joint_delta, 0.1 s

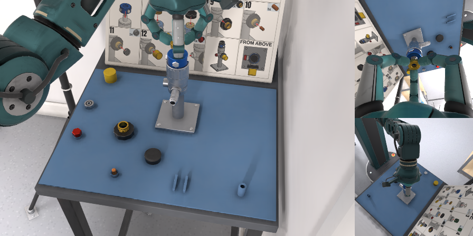R joints 22 33 86 -14 -81 -160, 557 -226 192, 0 0 -100, -71 71 0, 21, tips 0 -19 136, 17 10 136, -17 10 136. Torso joints 804. Base. Camera 14 -358 613, 65 16 -74, 23 -97 -1

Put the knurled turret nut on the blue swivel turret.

R505500490512508502485t500502498i496496497m503497498 B500500500
